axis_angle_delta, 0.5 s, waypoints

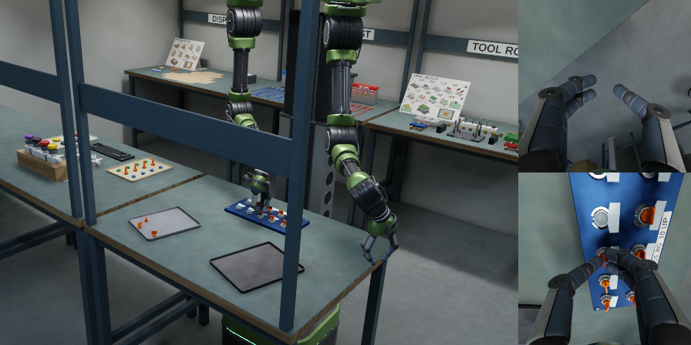R 278 45 869, -11 -1 -99, -99 -2 11, 2, tips 0 -11 146, 12 8 147, -12 9 147. L 379 580 912, 0 0 -100, -75 66 0, 24, tips 0 21 145, 12 -20 147, -12 -20 146. Base. Camera 1707 1076 1727, -75 -55 -37, -60 80 4

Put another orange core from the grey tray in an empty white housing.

right position: 0.0 0.0 0.0; gripper: 1.2; thumb: 0.0 -0.5 0.0; index: 0.0 0.7 -0.1; middle: 0.0 0.6 0.0
left position: 0.0 0.0 0.0; gripper: 2.4; thumb: 0.0 -0.1 0.0; index: 0.0 -0.1 0.0; middle: 0.0 0.0 0.0
base: 0.0 0.0 0.0
